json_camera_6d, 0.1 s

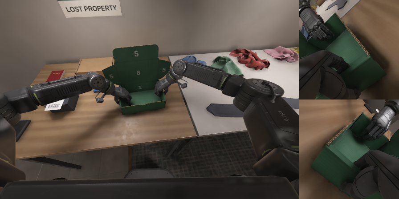R 69 -24 663, 5 58 81, -98 16 -6, 4, tips 14 30 103, 17 46 105, 3 47 104, -11 48 102, -23 50 91. L -149 19 632, -6 61 79, -97 16 -20, 31, tips 13 -20 104, 18 -63 105, 3 -64 105, -10 -63 102, -23 -62 92. Base. Head -1 53. Camera 554, 0 -60 -80
{"right": {"position": [0.069, -0.024, 0.663], "rotation": [0.170, 0.795, -0.582, -0.984, 0.165, -0.062], "gripper": 0.004, "thumb": [0.014, 0.030, 0.103], "index": [0.017, 0.046, 0.105], "middle": [0.003, 0.047, 0.104], "ring": [-0.011, 0.048, 0.102], "little": [-0.023, 0.050, 0.091]}, "left": {"position": [-0.149, 0.019, 0.632], "rotation": [0.248, 0.779, -0.576, -0.967, 0.160, -0.200], "gripper": 0.031, "thumb": [0.013, -0.020, 0.104], "index": [0.018, -0.063, 0.105], "middle": [0.003, -0.064, 0.105], "ring": [-0.010, -0.063, 0.102], "little": [-0.023, -0.062, 0.092]}, "base": [0.000, 0.000, 0.000], "head": [-0.015, 0.930]}

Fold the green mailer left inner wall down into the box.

{"right": {"position": [0.070, -0.024, 0.664], "rotation": [0.169, 0.795, -0.583, -0.984, 0.165, -0.061], "gripper": 0.000, "thumb": [0.018, 0.059, 0.088], "index": [0.016, 0.024, 0.094], "middle": [0.004, 0.041, 0.102], "ring": [-0.010, 0.047, 0.102], "little": [-0.023, 0.050, 0.091]}, "left": {"position": [-0.153, 0.017, 0.636], "rotation": [0.242, 0.781, -0.576, -0.965, 0.133, -0.224], "gripper": 0.011, "thumb": [0.013, -0.026, 0.103], "index": [0.018, -0.058, 0.105], "middle": [0.003, -0.060, 0.105], "ring": [-0.010, -0.061, 0.102], "little": [-0.023, -0.060, 0.092]}, "base": [0.000, 0.000, 0.000], "head": [-0.016, 0.930]}
